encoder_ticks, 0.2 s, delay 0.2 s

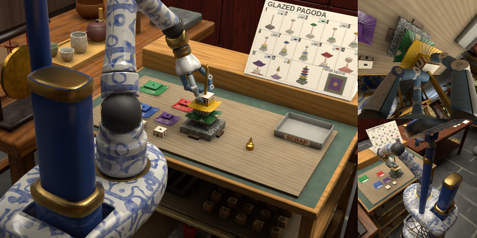R joints -39 34 -33 103 -11 54 107, 508 -4 939, -1 -46 -89, 1 -89 46, 48, tips 0 17 121, 34 20 147, -35 20 147. Torso joints 523. Base. Camera -944 -722 1777, 76 42 -50, 50 -87 4
1604,2438,1671,3215,1921,2658,3262,48,0,17,121,34,20,147,-35,20,147,523,0,0,2048

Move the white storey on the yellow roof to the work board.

1603,2438,1671,3214,1921,2658,3262,23,0,14,122,19,11,147,-18,10,147,523,0,0,2048
